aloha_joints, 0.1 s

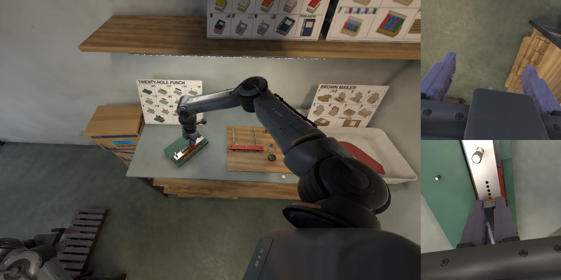R joints 81 44 -107 72 -65 3 40, 544 -358 85, 0 3 -100, -98 18 0, 15. L joints 34 6 -4 74 22 -109 14, 604 303 151, 0 0 -100, 58 -82 0, 94. Torso joints 573. Base. Camera 200 -57 812, 30 -44 -85, -82 -57 0
[0.601, 0.110, -0.067, 1.290, 0.388, -1.911, 0.239, 1.00, 1.419, 0.767, -1.874, 1.253, -1.134, 0.045, 0.691, 0.16, 0.573, 0.000, 0.000, 0.000]

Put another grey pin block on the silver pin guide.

[0.601, 0.110, -0.067, 1.290, 0.388, -1.911, 0.239, 1.00, 1.413, 0.764, -1.874, 1.247, -1.128, 0.044, 0.688, 0.00, 0.573, 0.000, 0.000, 0.000]
